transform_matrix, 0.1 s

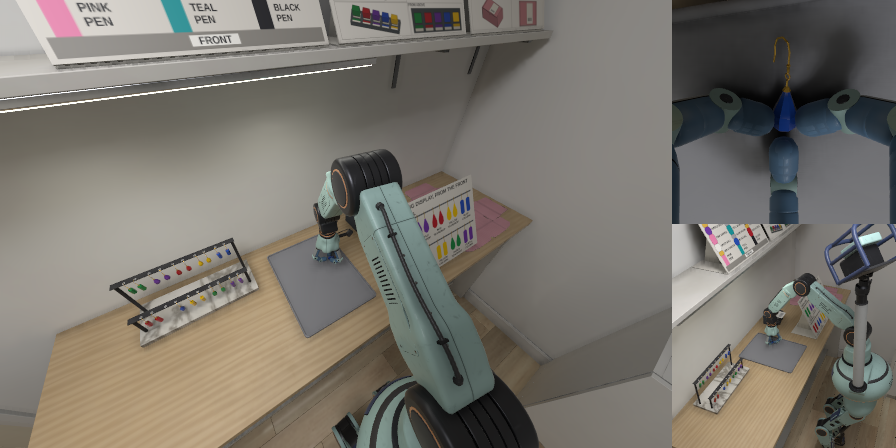R 527 -101 7, 0 0 -100, -78 62 0, 15, tips 0 -15 132, 13 8 132, -13 7 132. Base. Camera 42 167 739, 61 -38 -70, -53 -85 0
matrix: -0.622 -0.783 -0.005 0.527 -0.783 0.622 -0.003 -0.101 0.005 0.002 -1.000 0.007; gripper: 0.015; thumb: 0.000 -0.015 0.132; index: 0.013 0.008 0.132; middle: -0.013 0.007 0.132
base: 0.000 0.000 0.000

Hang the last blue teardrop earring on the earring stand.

gripper: 0.011; thumb: 0.000 -0.014 0.131; index: 0.011 0.006 0.131; middle: -0.012 0.007 0.131
